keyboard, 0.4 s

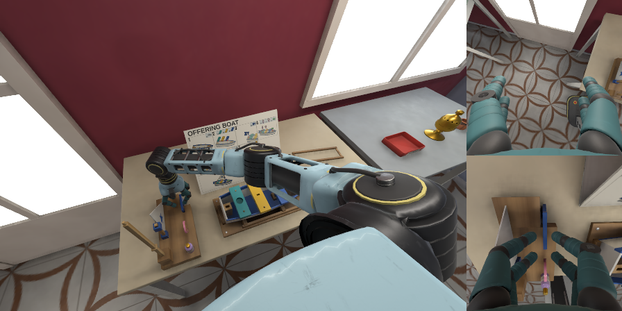R -210 650 331, 3 100 -6, 95 -1 32, 21, tips 19 -19 131, 19 19 131, -19 19 131, -19 -19 131. L -567 261 -60, -37 89 28, 78 13 61, 112, tips 19 66 131, 19 -66 131, -19 -66 131, -19 66 131. Base. Camera 757, 0 76 65, 100 0 0

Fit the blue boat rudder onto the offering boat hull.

R> w1
